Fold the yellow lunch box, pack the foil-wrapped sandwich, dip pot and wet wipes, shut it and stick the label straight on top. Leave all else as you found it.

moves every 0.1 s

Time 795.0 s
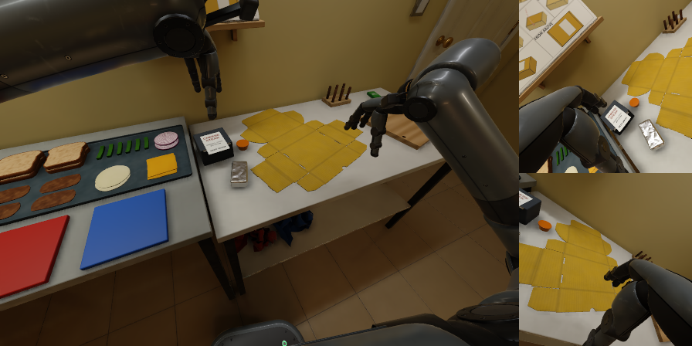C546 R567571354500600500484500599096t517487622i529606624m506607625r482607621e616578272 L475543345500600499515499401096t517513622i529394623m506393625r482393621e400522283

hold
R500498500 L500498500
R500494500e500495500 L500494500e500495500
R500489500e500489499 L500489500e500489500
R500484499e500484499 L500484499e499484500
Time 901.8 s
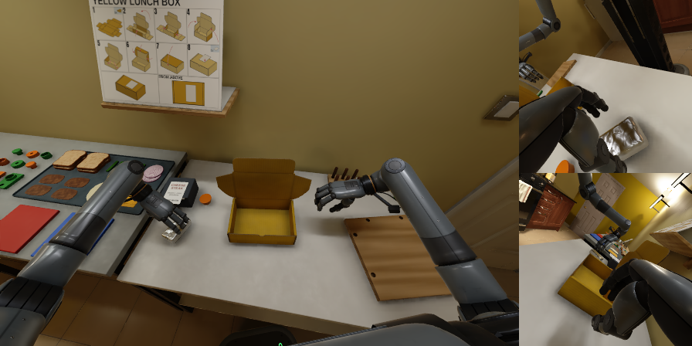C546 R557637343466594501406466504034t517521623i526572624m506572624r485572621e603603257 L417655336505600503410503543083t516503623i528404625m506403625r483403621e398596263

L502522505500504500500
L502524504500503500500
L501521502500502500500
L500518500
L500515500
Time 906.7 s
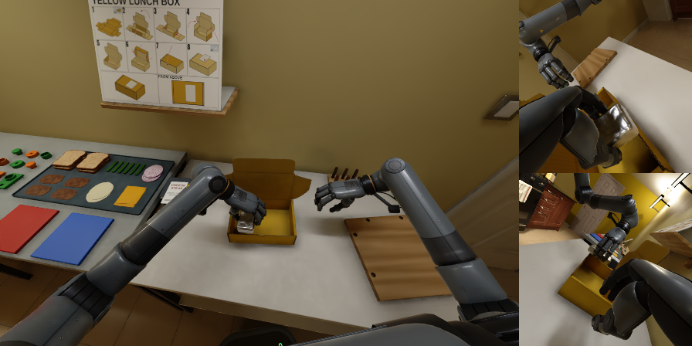C546 R557637343466594501406466504034t517521623i526572624m506572624r485572621e603603257 L493642333504600504401503513052t517487624i527419624m506418624r484418621e416606267

L539501499500492499500
L520512508500494499500
L506521516501497500500
L500515513
R500500500 L499505505
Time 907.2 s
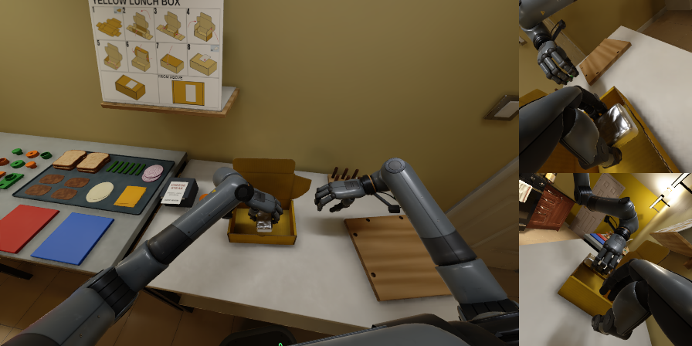C546 R557637343466594501406466504034t517521623i526572624m506572624r485572621e603603256 L504648337503600505400503504052t517487624i527419624m506418624r484418621e424607270

hold
hold
L500505505500499500500
L500513510
L501522508
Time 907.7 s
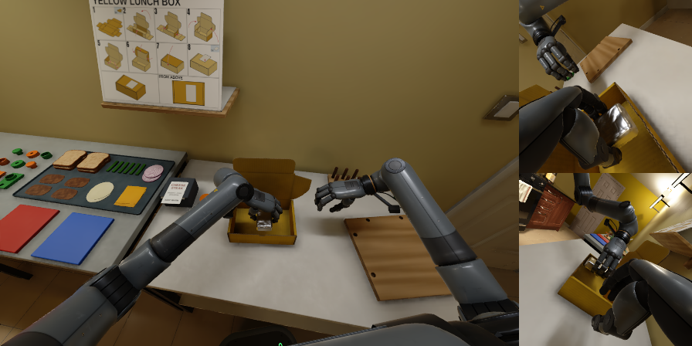C546 R558637343466594501406466504034t517521623i526572624m506572624r485572621e603603257 L504651339503600505400503503052t517487624i527419624m506418624r484418621e425607271

L500529504
L500530501
L500528500
L499522500
L499515500
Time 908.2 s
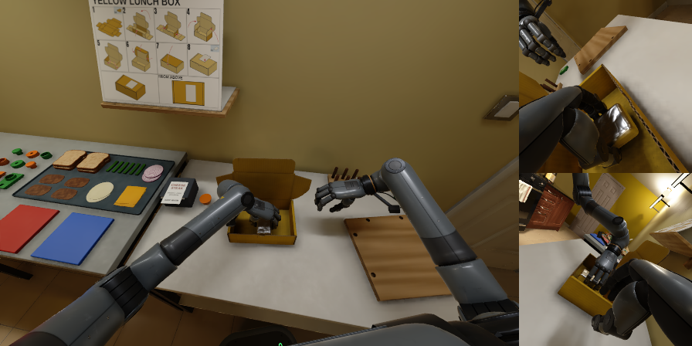C546 R558637343466594501406466504034t517521623i526572624m506572624r485572621e603603257 L504666341503600505400503503052t517487624i527419624m506418624r484418621e429609270

L500507500
hold
hold
hold
Lt501492499i500504500m500502500r500501500
Lt500497500i500501500m500501500
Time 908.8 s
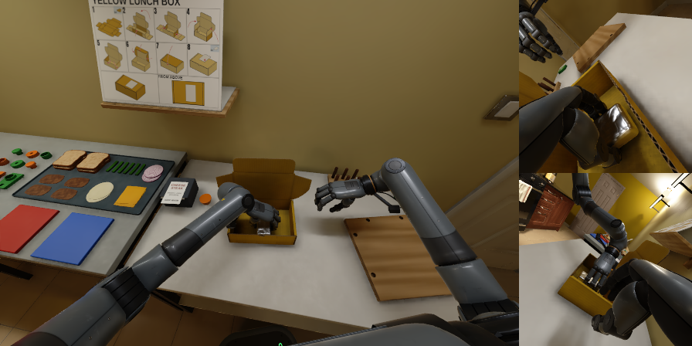C546 R558637343466594501406466504034t517521623i526572624m506572624r485572621e603603256 L504668341503600505400503503053t517487624i527419624m506418624r484418621e429609270

Lt500501500i500499500m500499500r500499500
Lt500501500i500499500m500499500
Lt500501500i500498500m500498500r500498500
Lt500502500i500498500m500497500r500497500
Lt500505500i500495500m500495500r500494500
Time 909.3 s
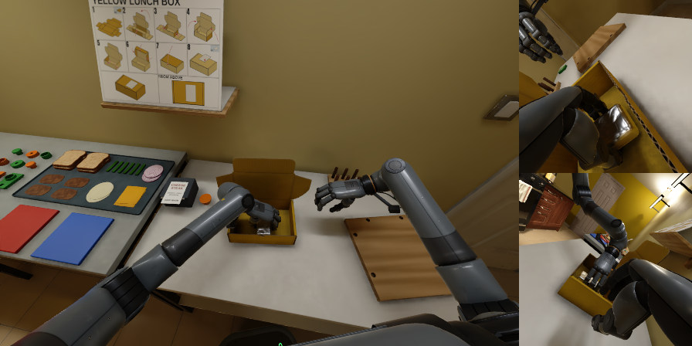C546 R558637343466594501406466504034t517521623i526572624m506572624r485572621e603603257 L504668341503600505400503503058t517491624i527416624m506415624r484415621e429609270

L500500500t500505500r500496500
Lm500498500
Lt500501500
L500498500
L500491499
L500483497
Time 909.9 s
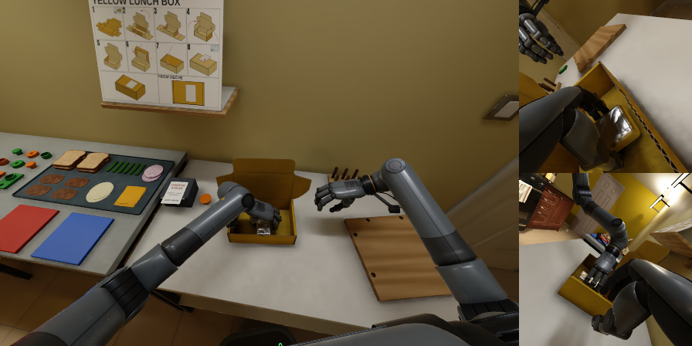C546 R558637343466594501406466504034t517521623i526572624m506572624r485572621e603603256 L504666341503600505400503503066t517494624i527412624m506412624r484412621e429609270

L500471493
L500461489
L499455484
L499454481
L499471487
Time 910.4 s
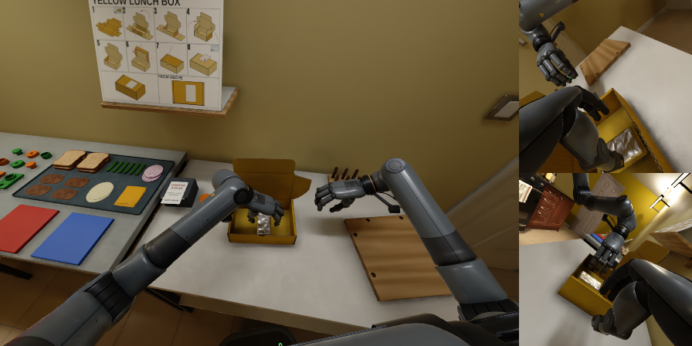C546 R558637343466594501406466504034t517521623i526572624m506572624r485572621e603603257 L504645334503600506400503503066t517494624i527412624m506412624r484412621e422608268

L500491495
hold
hold
hold
hold
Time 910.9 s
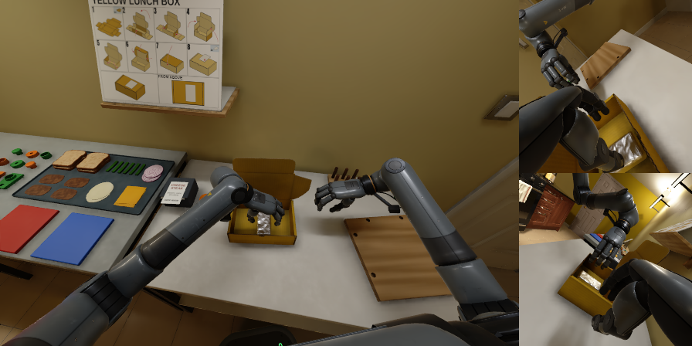C546 R557637343466594501406466504034t517521623i526572624m506572624r485572621e603603256 L504643332503600505400503503066t517494624i527412624m506412624r484412621e421608268

L445499507500489499500t500506500i501495500m500494500r499494500e473502477
L393497515499479499500i501494500e449500457
L383497517499475499500e452494458
L398497519499474499500e466492469
L419498522499474500500
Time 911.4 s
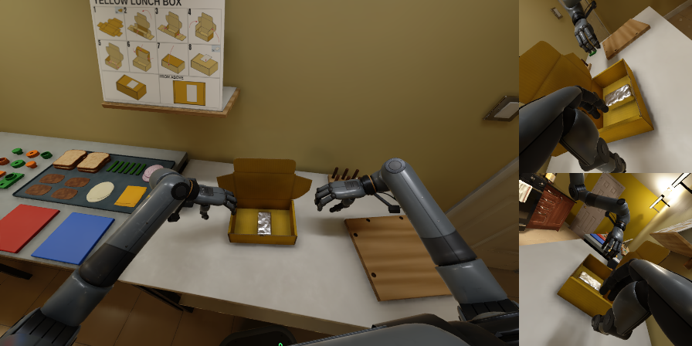C546 R558636343466594501406466504034t517521623i526572624m506572624r485572621e604603257 L461642340504600505405505469077t517500624i528406624m506406624r483406621e404607252

L436498526499475500500
L450498528499475500500
L460499528499475500500
L471500530499474500500
L482500531500474500500
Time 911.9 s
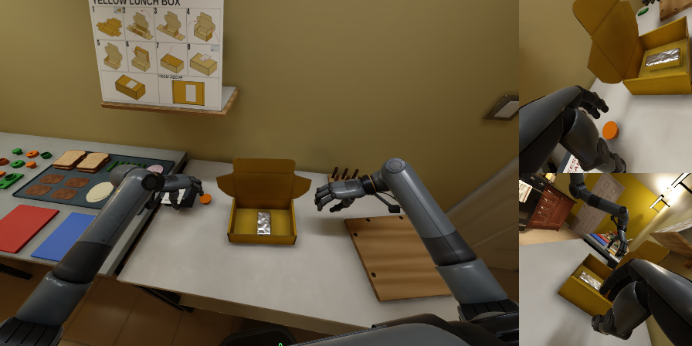C546 R558636343466594501406466504034t517521623i526572624m506572624r485572621e604603257 L433641355503600504431504428077t517500624i528406624m506406624r483406621e401605251

L493499533500475500500
L504500534500476500500
L519506533500478500500
L530514529500481500500
L523529517500489501500
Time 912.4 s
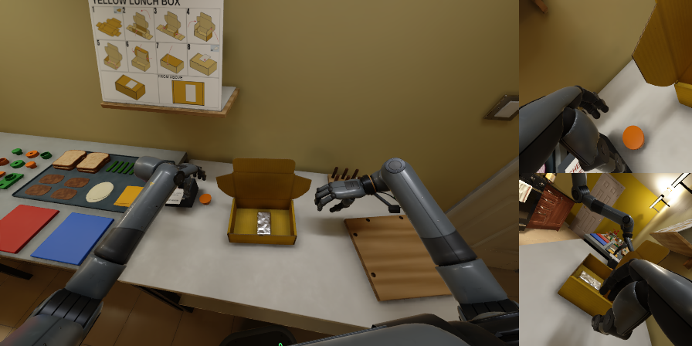C546 R558636343466594501406466504034t517521623i526572624m506572624r485572621e603603256 L437644372502600503468503405077t517500624i528406624m506406624r483406621e412607262

L511540505
L503529500
L500510499501500500500
hold
hold
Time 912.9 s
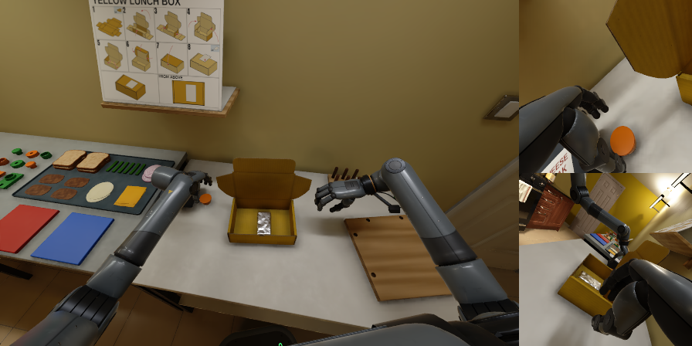C546 R558636343466594501406466504034t517521623i526572624m506572624r485572621e604603257 L440656374501600503471503404078t517500624i528406624m506406624r483406621e417609262

L501516500
L501531499
L501533499
L500525500
L500514500
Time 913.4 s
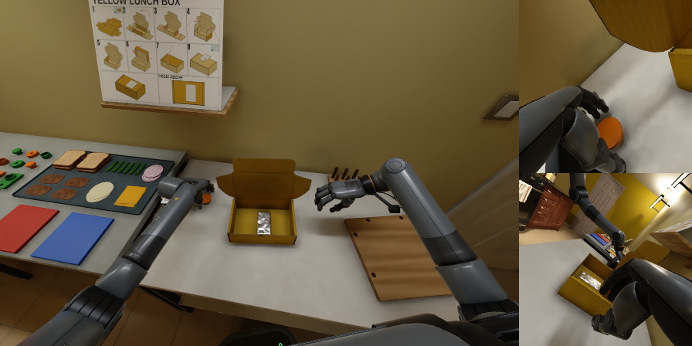C546 R558636343466594501406466504034t517521623i526572624m506572624r485572621e603603256 L440668373501600503471503404078t517500624i528406624m506406624r483406621e419611262

hold
hold
hold
Lt500498500i500504500m500503500r500504500
Lt500496500i499506500m500505500r501506500
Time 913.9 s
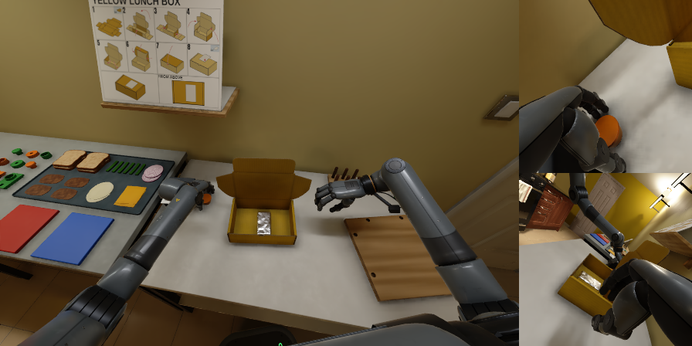C546 R558636343466594501406466504034t517521623i526572624m506572624r485572621e603603257 L440669374501600503471503404075t517499624i528408624m506408624r483408621e420611262

Lt500496500i499506500m500505500
Lt500496500i499506500m500505500r501506500
Lt500496500i499506500m500505500r501506500
Lt500496500i499506500m500505500
Lt500496500i499506500m500505500r500505500
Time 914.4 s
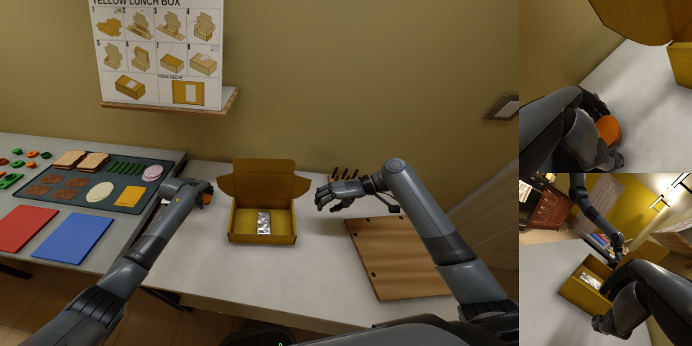C546 R558636343466594501406466504034t517521623i526572624m506572624r485572621e603603257 L440669373501600503471503404060t517493624i527418624m506416624r484417621e420611262

Lt500496500i500505500m500505500r500505500
Lt500496500i500505500m500505500r500505500
Lt500496500i500505500m500505500r500505500
Lt500496500i500505500m500505500r500505500
Lt500496500i500504500m500505500r500505500
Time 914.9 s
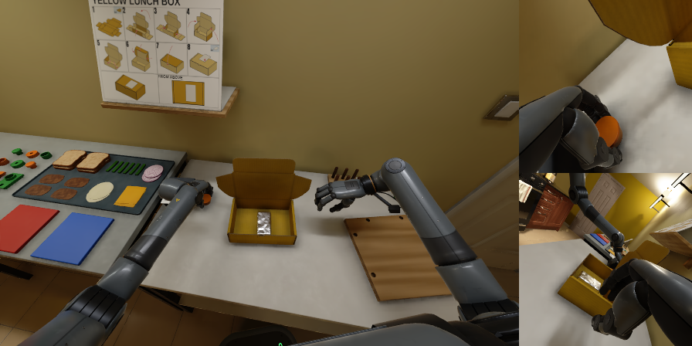C546 R558636343466594501406466504034t517521623i526572624m506572624r485572621e603603257 L440669374501600503471503404046t517487624i526426624m506424624r485425621e420611262

Lt500495500i500504500m500505500r500505500
Lt500495500i500504500m500505500r500504500
Lt500501500i500499500m500505500r500504500
Lt500501500i500499500m500505500r500504500
Lt500495500i500502500m500499500
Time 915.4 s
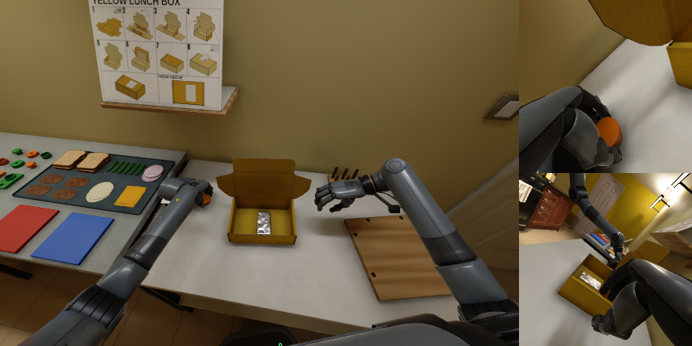C546 R558636343466594501406466504034t517521623i526572624m506572624r485572621e603603257 L440669374501600503471503404042t517487624i526427625m506430625r486432621e420611262

Lt501489499i500505500m500499500r500502500
Lt501487498i500506499m500500499
Lt500492499i500505499m500502499
Lt500493499i499507499m500505499r500502500
hold
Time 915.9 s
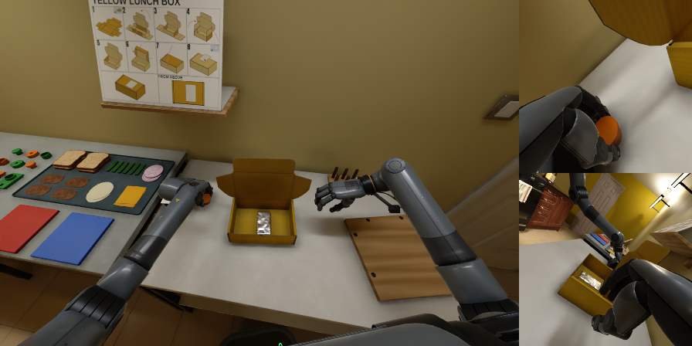C546 R558636343466594501406466504034t517521623i526572624m506572624r485572621e603603257 L440669373501600503471503404038t516483623i526428625m506428625r486434621e420611262

Lt501492499
L500498500t501491499
L500487500
L500473500
L500456500t501490499
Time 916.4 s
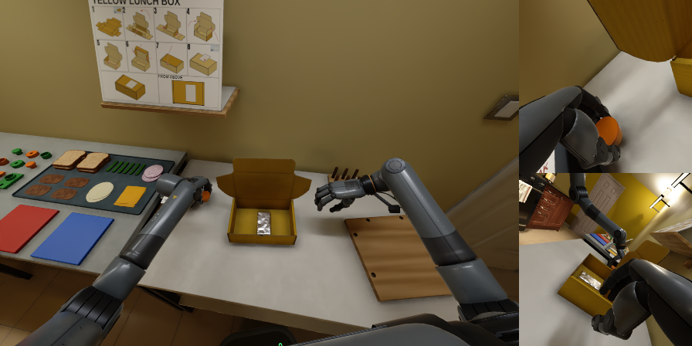C546 R558637343466594501406466504034t517521623i526572624m506572624r485572621e603603256 L440661373501600503471503404038t516483623i526429625m506429625r486435621e418610261

L498445499
L493451495t501489499
L486464489i499507499
L480480477
L482491467500499500500
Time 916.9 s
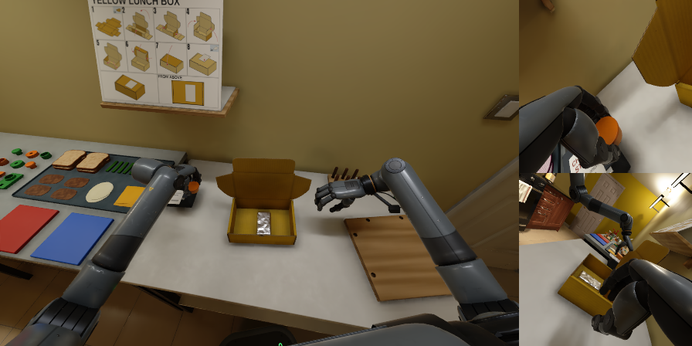C546 R558637343466594501406466504034t517521623i526572624m506572624r485572621e603603256 L434641366501600504471504404037t516483623i526429625m506429625r486435621e410609257

L505498466
L533499470500499500500
L557501473499499500500
L572501474
L582501475500499500500
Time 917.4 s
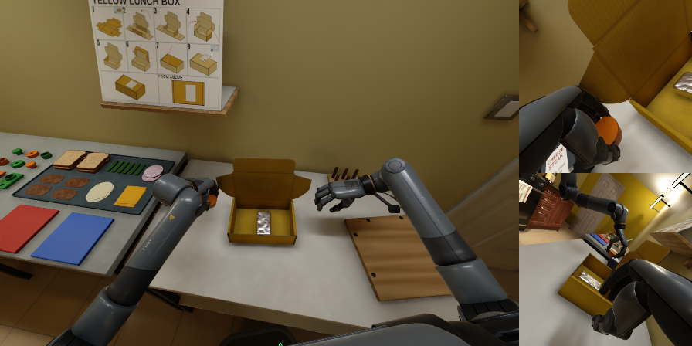C546 R557637343466594501406466504034t517521623i526572624m506572624r485572621e603603256 L459641350501600503473503404037t516483623i526429625m506429625r486435621e416616246

L587501475
L589500477e538508509
L588500480e525499523
L580502483499499499500e512490535
L569502486e510485540
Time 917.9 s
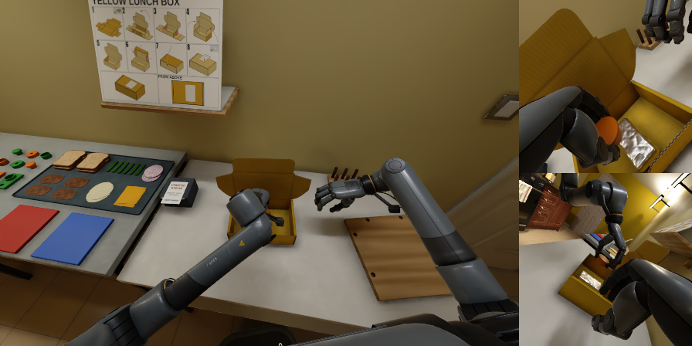C546 R557637343466594501406466504034t517521623i526572624m506572624r485572621e603603257 L506642339501600503475503403037t516483623i526429625m506429625r486435621e431618255

L554502489e510484536
L538504494500499499500e513489524
L521513504e512495512
L508521513e508498506
L501515511
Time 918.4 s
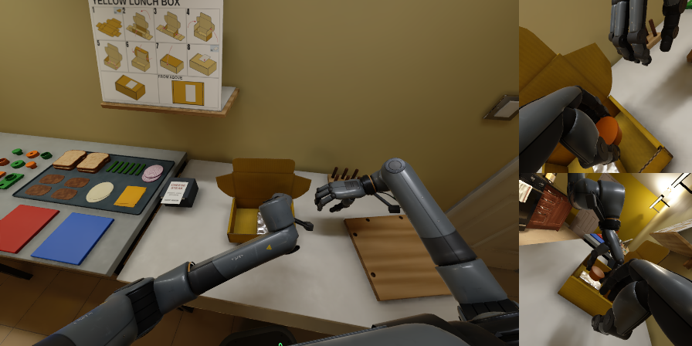C546 R557637343466594501406466504034t517521623i526572624m506572624r485572621e603603257 L520648340501600503476503403037t516483623i526429625m506429625r486435621e438613267

L499505504
hold
hold
L500508502
L501518504500499500500
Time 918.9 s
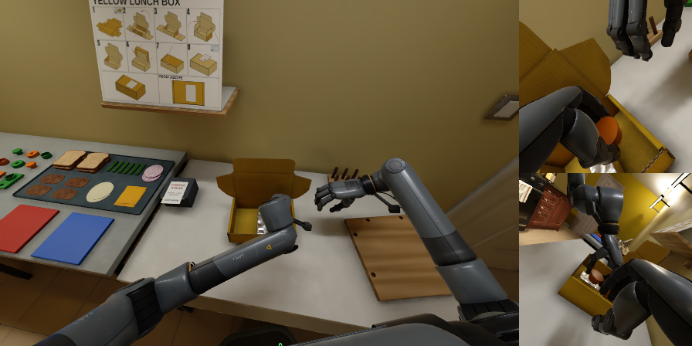C546 R558636343466594501406466504034t517521623i526572624m506572624r485572621e603603257 L521651341501600503476503403037t516483623i526429625m506429625r486435621e438613267

L501525503
L500528501
L500528500
L499525499
L499520500
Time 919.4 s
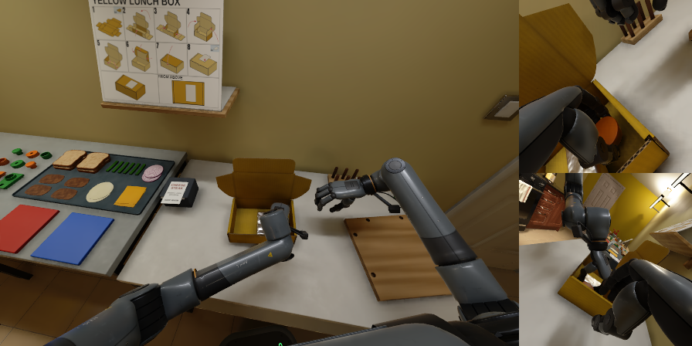C546 R558636343466594501406466504034t517521623i526572624m506572624r485572621e603603257 L521666341501600503477503403037t516483623i526429625m506429625r486435621e440614264

L500514500
L500507500
hold
hold
Lt502492499i500505499
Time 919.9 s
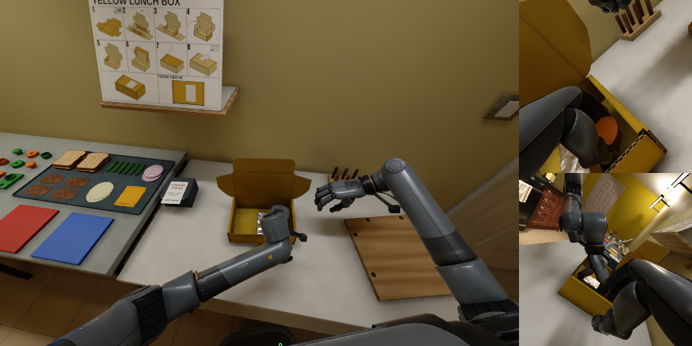C546 R558636343466594501406466504034t517521623i526572624m506572624r485572621e603603257 L521668341501600503477503403037t516483623i526429625m506429625r486435621e441614264

Lt501497500i500502500m500501500
Lt500501500i500499500m500499500r500499500
Lt499501500i500499500m500498500r500498500
Lt499501500i500498500m500498500r500497500
Lt500502500i500498500m500498500r500497500
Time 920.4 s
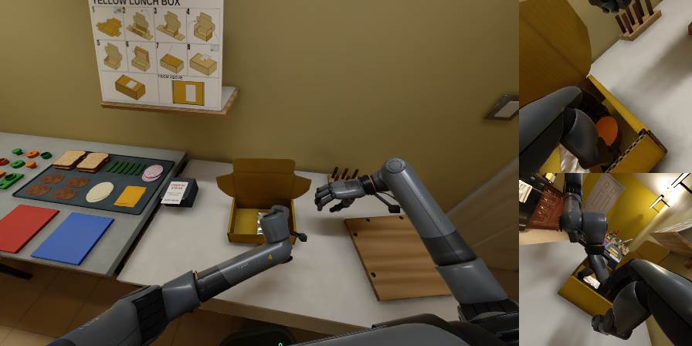C546 R558636343466594501406466504034t517521623i526572624m506572624r485572621e603603257 L521668341501600503477503403042t516485624i526426625m506426625r486432621e441614264

Lt500505500i501493500m500493500r499493500
Lt500509500i501488500m500489500r499488501
Lt500506500r499487501
Lt500502500i500495500r499489500
hold
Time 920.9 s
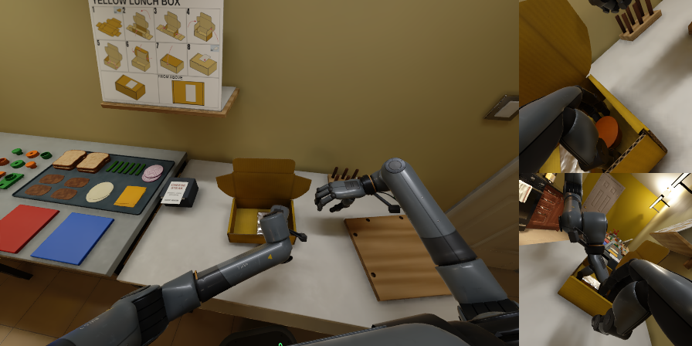C546 R558636343466594501406466504034t517521623i526572624m506572624r485572621e603603257 L521668341501600503477503403061t516492624i527415625m506416625r484417621e441614264

hold
L500498500i500500499
L500492500e497497504
L500483500
L500471499
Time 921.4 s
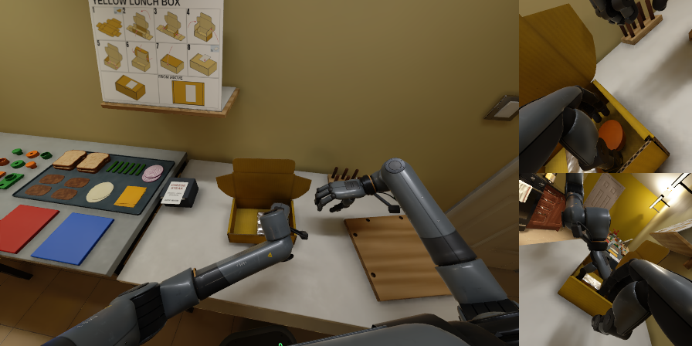C546 R558637343466594501406466504034t517521623i526572624m506572624r485572621e603603256 L521663341501600503477504403060t516492624i527415624m506415625r484415621e440614265

L500461496
L500453489
L499454485500500501500
L499471489
L500491496e498498503
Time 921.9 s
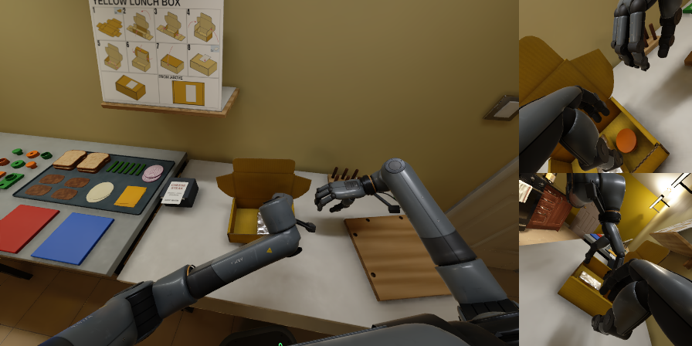C546 R558637343466594501406466504034t517521623i526572624m506572624r485572621e603603257 L521643337501600504477504403060t516492624i527415624m506415625r484415621e438613265

hold
hold
L500500500
hold
R511500508499507499500t500494500i501506500m500506500r499506500 L489490500501507501500e482495505
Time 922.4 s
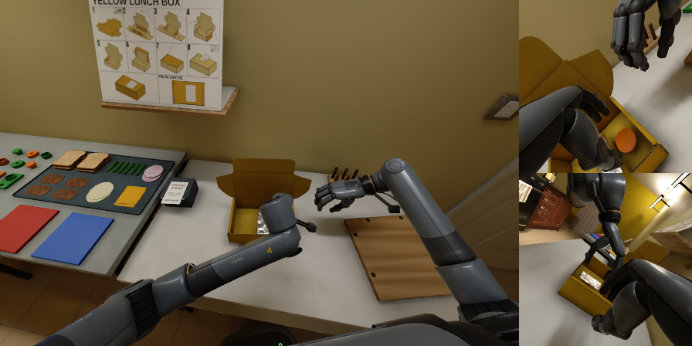C546 R558637343466594502406466505035t517521623i526572624m506572624r485572621e603603257 L520643336501600503475504403060t516492624i527415624m506415625r484415621e438613266

R531500525497519497500t500488500i501512500m500512500r499512500 L469474501504518503500e456488507
R546500535496528497500t500484500i502516500m500516500r499516500 L454465501505526504500e440481504
R550499536495530496500t500482500i502517500m500517500r499516500 L448464501505529504500
R551499532495530496500t500482500i501515500m500517500r499514500 L448468500505529504500
R553499529496531496500t500486500i501510501m500513500r499511500 L448474500505529505500
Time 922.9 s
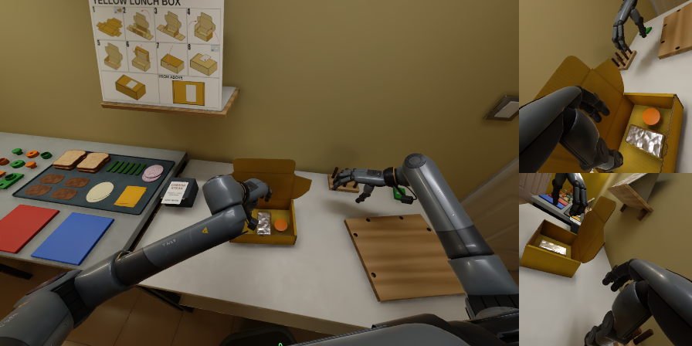C546 R584636361474596509420474555084t517496624i528596625m506597625r483595621e606600258 L495626337498599514432509427060t516492624i527415624m506415625r484415621e409602266

R555500526496531496500r499509500 L446481500505529505500
R556499525496531496500i500504500 L445488501505529504500
R556499524495531496500 L443494501506529504500
R556498523495531495500 L442498502506529505500
R557497522496531495500 L441500502505529505500
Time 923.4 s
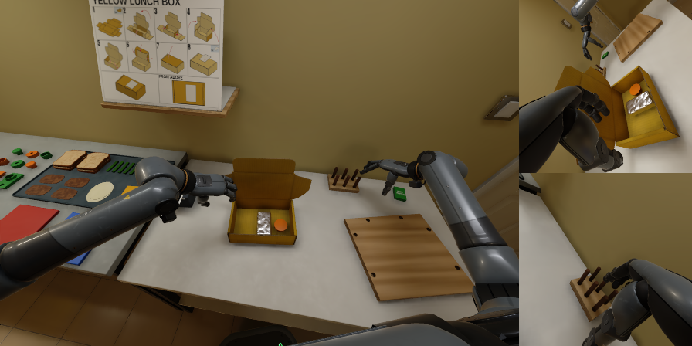C546 R615636375487599511464485592094t517491623i529602625m506602625r482602621e608596262 L465622338500596527403507476060t516492624i527415624m506415625r484415621e383578257

R558498521496531496500 L441500502505529505500e482469485
R559498519496530496500 L440500502505528505500
R561496518495530495500 L438501502505529504500
R562496515495531495500 L451501501504523503500
R562496513496531495500 L478501500501511501500
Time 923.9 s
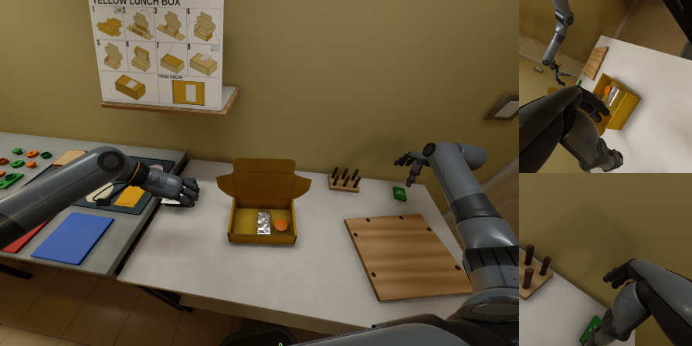C546 R649634384498600506520495598094t517491623i529602625m506602625r482602621e608589275 L437622339508594534403500523060t516492624i527415624m506415625r484415621e376568250

R548498509496524496500 L495500500
R523499504498511497500 L500499501
R506499501500503498500
hold
hold
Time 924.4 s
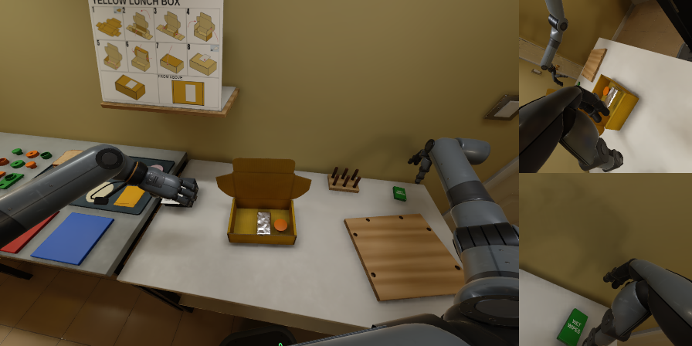C546 R658633386501600503536496593094t517491623i529602625m506602625r482602621e606584284 L436621339508594533403500523060t516492624i527415624m506415625r484415621e376568251

hold
hold
R501501501 L500501501
hold
R499500500
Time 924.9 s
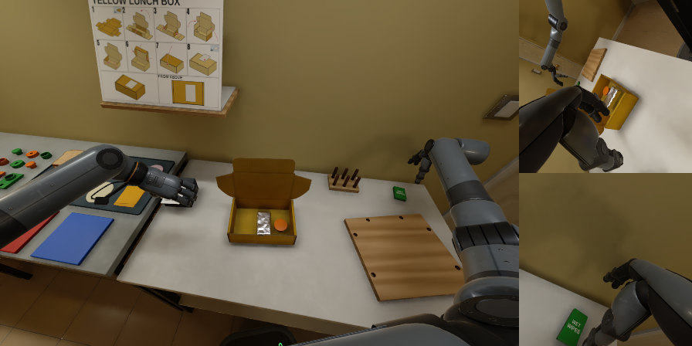C546 R658634386501600503535496593094t517491623i529602625m506602625r482602621e605584284 L436622339508594533403500523060t516492624i527415624m506415625r484415621e376568251

hold
hold
L500501500
R500504500e499504501 L500505500e500504500
R500512500e499512501 L500512500e500512500
R500520500e499518501 L500520500e500519500
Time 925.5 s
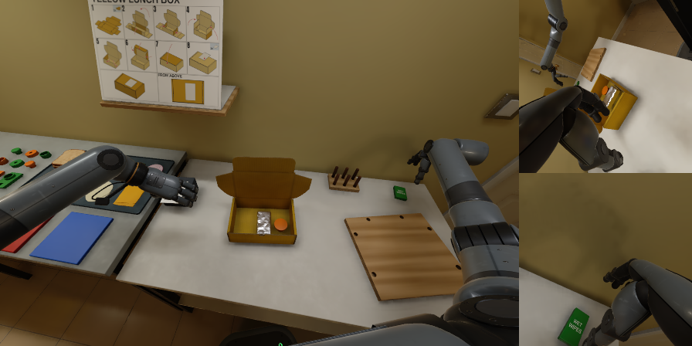C546 R658634386501600503536496593094t517491623i529602625m506602625r482602621e605585284 L436622339508594533403500523060t516492624i527415624m506415625r484415621e376568251

R500525500e499520501 L500525500e500522500
R500523501e499520501 L500523500e500521500
R500521500e500521501 L500521500e500520500
R500520500e500521500 L500519500e500520500
R500520499e500521500 L500519499e500520500
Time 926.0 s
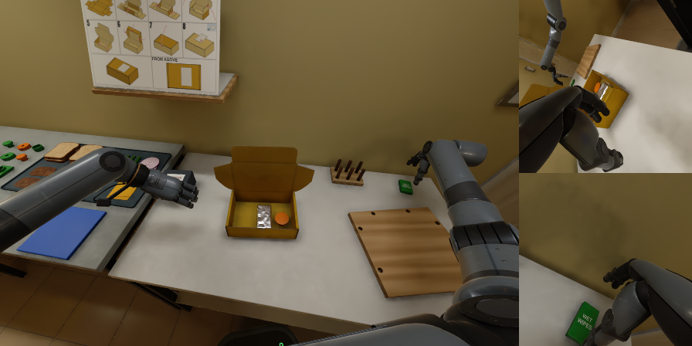C546 R658636386501600503535496593094t517491623i529602625m506602625r482602621e605585284 L436624339508594533403500523060t516492624i527415624m506415625r484415621e377569251

R500517500e501520499 L500517499e500519500
R500511500e502517498 L500512500e499516500
hold
hold
hold
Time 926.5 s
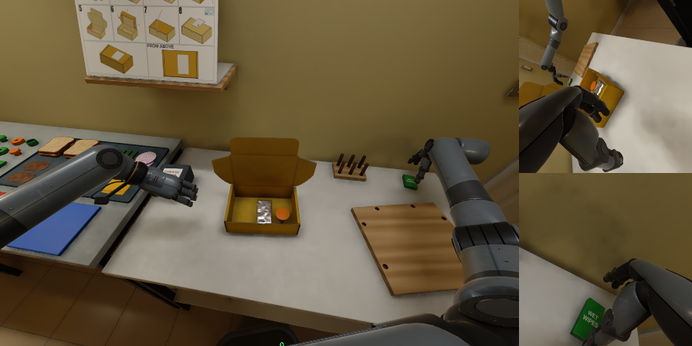C546 R658633386501600503535496593094t517491623i529602625m506602625r482602621e605584284 L436622339508594533403500523060t516492624i527415624m506415625r484415621e376568251

hold
hold
R500512500500499500500
R500523500
R500526500
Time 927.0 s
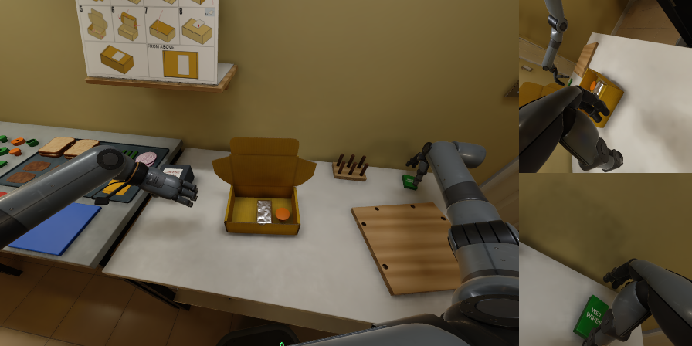C546 R658638386501600503535496594094t517491623i529602625m506602625r482602621e604585285 L436622339508594533403500523060t516492624i527415624m506415625r484415621e376568251

R500523500
R500518500
R499515499
R499509500
hold
